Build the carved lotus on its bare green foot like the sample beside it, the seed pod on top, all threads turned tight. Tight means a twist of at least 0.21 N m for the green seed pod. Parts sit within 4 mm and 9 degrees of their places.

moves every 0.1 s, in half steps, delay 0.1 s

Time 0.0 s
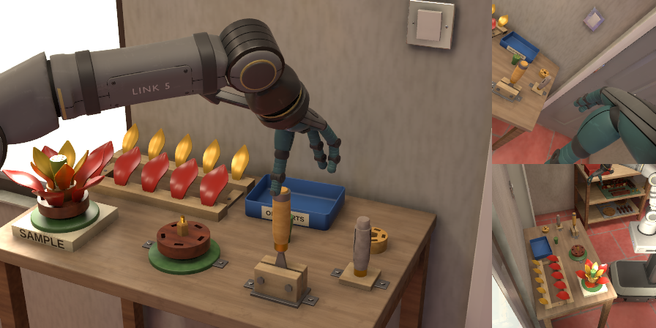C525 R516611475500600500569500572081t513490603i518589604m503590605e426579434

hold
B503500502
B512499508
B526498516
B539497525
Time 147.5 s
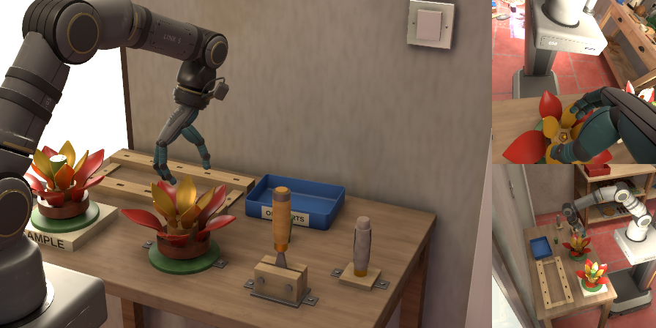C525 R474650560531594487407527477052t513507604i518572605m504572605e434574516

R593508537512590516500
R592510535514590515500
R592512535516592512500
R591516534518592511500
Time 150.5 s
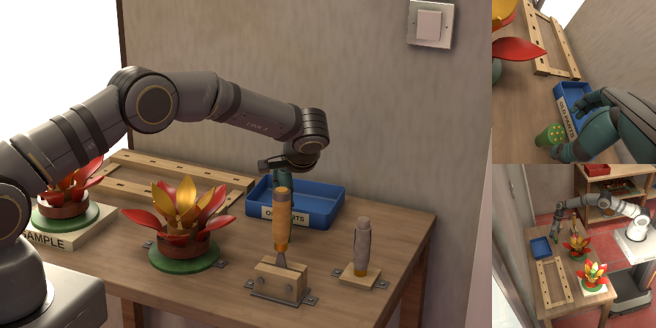C525 R515676576500600500479500598052t513507604i518572605m504572605e460600515

R501548499
R501544499
R500532500
hold
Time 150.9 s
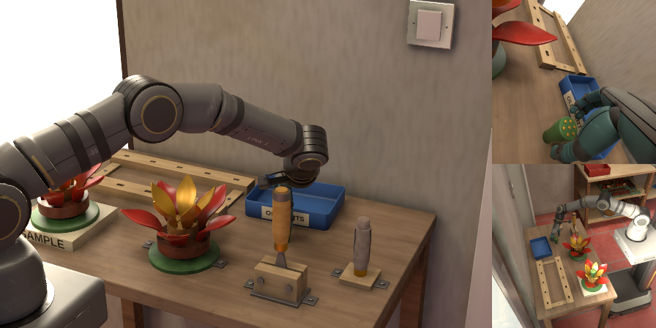C525 R515683576500600500479500598052t513507604i518572605m504572605e462604515

hold
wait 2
Rt500503500i500497500m500497500
Rt500509500i500491500m500492500
Rt500512500i500488500m500488500
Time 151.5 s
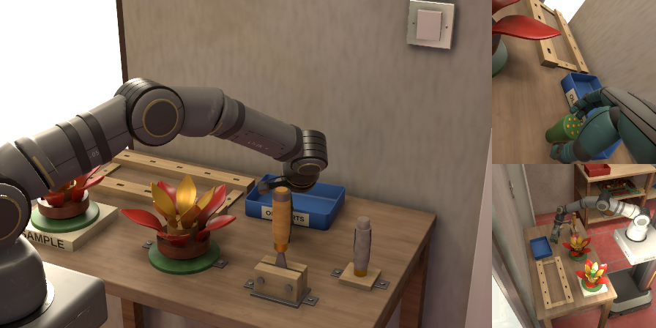C525 R515685576500600500479500598051t513507604i518571605m504571605e462605515

Rt500512500i500488500m500488500
Rt500501500i500499500m500499500
Rt500505499i500497499m500499499
Rt501509498i499495499m500499499
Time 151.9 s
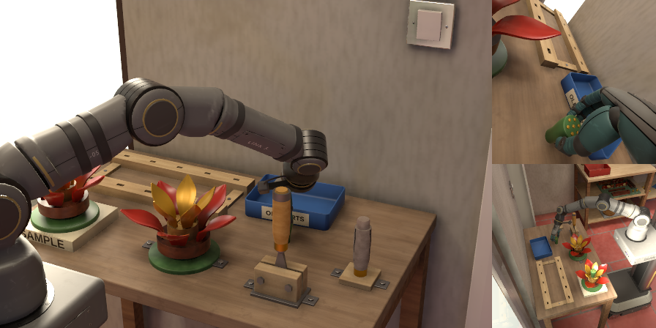C525 R515685576500600500479500598030t513518605i518560605m504560605e462605515

Rt501513497i499491498m500495499
hold
Rt501510498
hold
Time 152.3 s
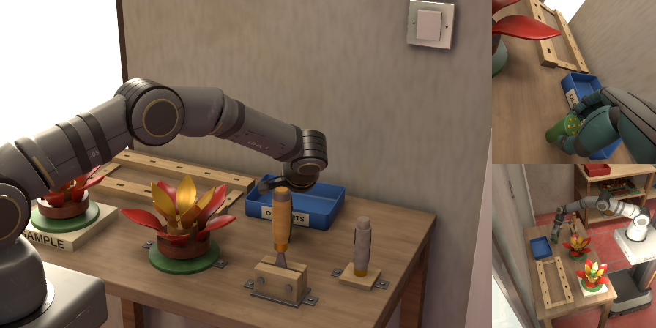C525 R515685576500600500479500598027t513520604i517559605m504560605e462605515

hold
R500480500
R500462500
R500440500
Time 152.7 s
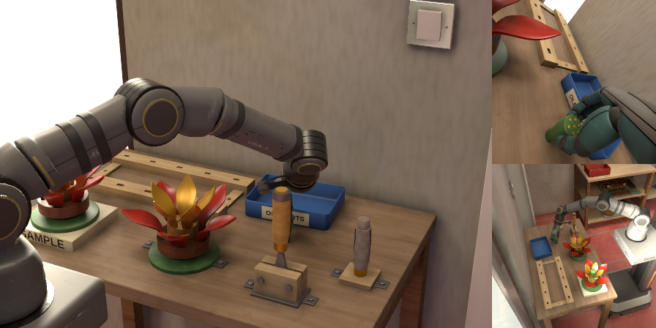C525 R515684576500600500479500598027t513520604i517559605m504560605e462605515

R499426499500498500500
R492402497500492500500
R482380495500484500500
R462360491500462500500
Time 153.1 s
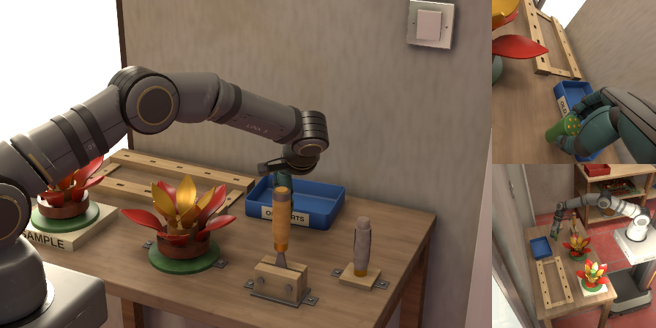C525 R515674576500600500478500597027t513520604i517559605m504560605e460599515

R443354485500440500500
R424368480501420501500
R413388474501410501500
R406414472501404501500
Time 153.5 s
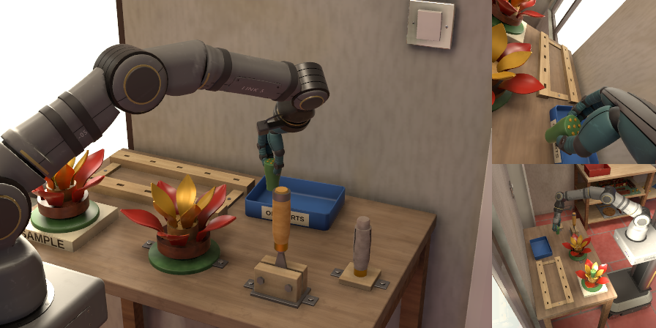C525 R508653574501600501454500589027t513520604i517559605m504560605e457590512

R401434472501402501500e474478510
R399454473500402503500
R398470471500402503500
R399486473501402504500
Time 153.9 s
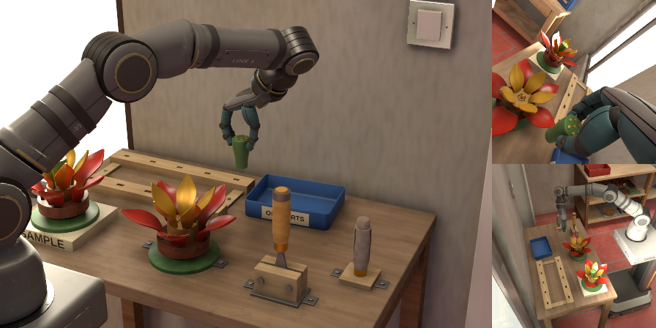C525 R493641570500600502417499555027t513520604i517559605m504560605e453586513

R401500472501402504500t500510498i500492499
R403518474501402504500
R413536476500408503500
R431558481500428503500
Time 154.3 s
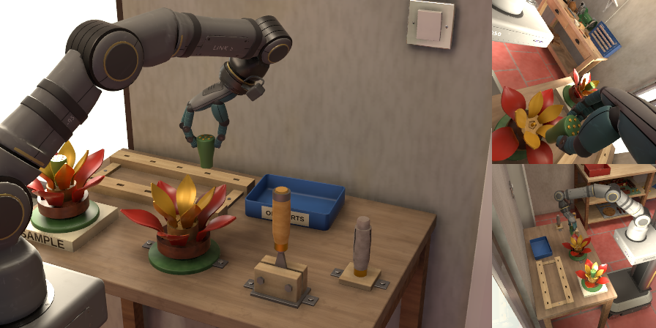C525 R478640566498600502400498507027t512520604i518559605m504560605e448582515

R452576487499450501500
R473584492
R486586497
R496578498
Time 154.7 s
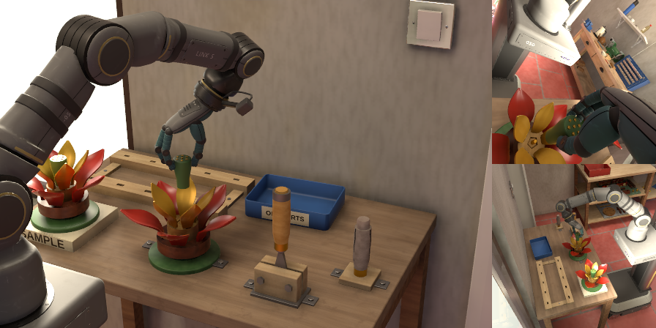C525 R469650564497600501403497474027t512520604i518559605m504560605e445582517

R500568500
R501546499
hold
hold
